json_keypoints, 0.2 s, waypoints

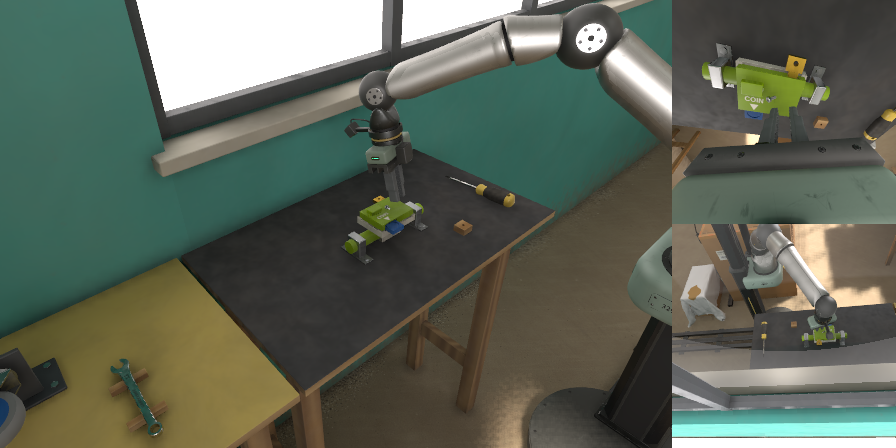R 333 -524 971, -6 22 -97, -96 -29 -1, 15. Camera 975 65 1513, -51 -64 -58, -77 64 -3
{"arm": {"points": [340.0, -550.4, 1087.9, 349.2, -519.0, 971.1, 316.0, -529.3, 970.9]}}

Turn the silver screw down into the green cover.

{"arm": {"points": [339.1, -533.5, 1091.1, 348.2, -516.6, 971.4, 321.3, -538.6, 971.2]}}
